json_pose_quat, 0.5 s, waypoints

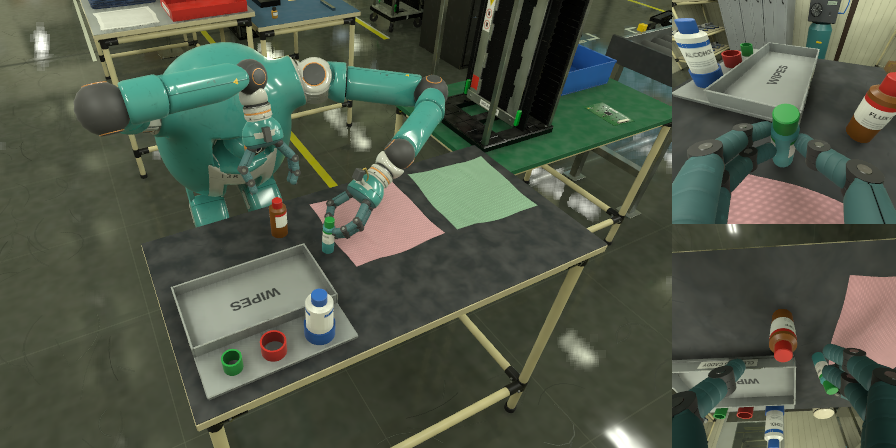R 397 -7 140, 34 1 -94, -1 100 0, 76, tips 0 -47 145, 12 46 147, -12 46 147. L 519 88 63, 24 -85 -47, -96 -26 -1, 18, tips 0 18 145, 12 -19 147, -12 -14 146. Base. Camera 1265 -288 798, -67 34 -66, 45 89 1
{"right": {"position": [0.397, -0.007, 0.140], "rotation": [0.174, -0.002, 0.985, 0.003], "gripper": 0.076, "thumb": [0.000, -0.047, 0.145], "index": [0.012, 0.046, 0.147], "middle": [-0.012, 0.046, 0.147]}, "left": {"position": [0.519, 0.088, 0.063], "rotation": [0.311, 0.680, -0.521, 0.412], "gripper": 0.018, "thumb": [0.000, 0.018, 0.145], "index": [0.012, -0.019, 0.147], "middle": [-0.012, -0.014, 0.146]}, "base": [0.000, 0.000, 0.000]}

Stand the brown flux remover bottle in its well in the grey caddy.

{"right": {"position": [0.414, -0.006, 0.084], "rotation": [0.172, -0.002, 0.985, 0.002], "gripper": 0.057, "thumb": [0.000, -0.037, 0.145], "index": [0.012, 0.036, 0.147], "middle": [-0.012, 0.036, 0.147]}, "left": {"gripper": 0.003, "thumb": [0.000, 0.001, 0.138], "index": [0.012, -0.002, 0.140], "middle": [-0.012, -0.003, 0.141]}}
